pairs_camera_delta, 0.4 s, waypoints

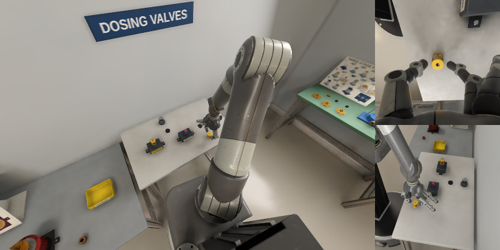R 154 58 936, 0 62 79, -42 -72 56, 46, tips 0 -36 176, 30 124 157, 0 33 178, -30 125 157. Camera 816, 0 -62 -79

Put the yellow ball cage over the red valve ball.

position x=-2 y=+0 z=+0 rotation rx=+0.1 ry=+0.0 rz=+0.0 grip=-8 thumb thumb_x=+0 thumb_y=+4 thumb_z=-1 index index_x=+0 index_y=-4 index_z=+3 middle middle_x=+0 middle_y=-7 middle_z=-1 ring ring_x=+0 ring_y=-4 ring_z=+3
